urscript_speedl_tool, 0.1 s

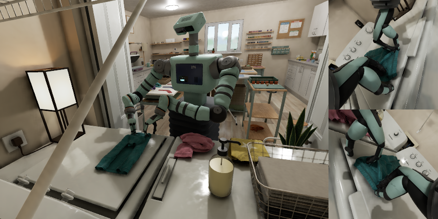R -201 443 818, 1 100 -9, 13 -9 -99, 0, tips 13 27 105, 18 39 104, 5 37 104. L -104 443 805, -9 99 -8, 77 12 63, 35, tips 13 -15 104, 18 -63 105, 3 -63 105. Base. Camera 470, -2 35 94, 100 6 0

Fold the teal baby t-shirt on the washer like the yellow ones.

speedl(in_tool([0.000, 0.000, 0.000, 0.00, 0.00, 0.00]), a=5) # right
rq_move(255) # right
set_thumb([0.000, 0.000, 0.000]) # right
set_index([0.000, 0.000, 0.000]) # right
set_middle([0.000, 0.000, 0.000]) # right
speedl(in_tool([0.000, 0.000, 0.000, 0.00, 0.00, 0.00]), a=5) # left
rq_move(164) # left
set_thumb([0.001, -0.026, -0.001]) # left
set_index([0.000, 0.025, 0.000]) # left
set_middle([0.000, 0.025, 0.000]) # left
set_base([0.000, 0.000, 0.00])
